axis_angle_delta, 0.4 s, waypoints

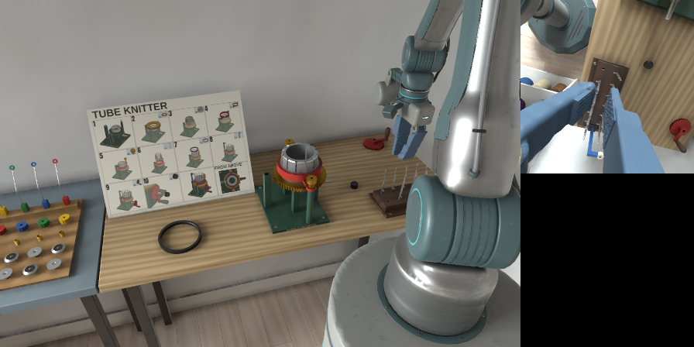R 453 -55 185, -1 1 -100, 96 28 -1, 17. Base. Camera -370 258 727, 80 4 -60, 3 -100 -3

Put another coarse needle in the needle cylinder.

position: 0.3 -2.5 -7.3; rotation: -1.00 0.05 0.00 0.5
base: 0.0 0.0 0.0
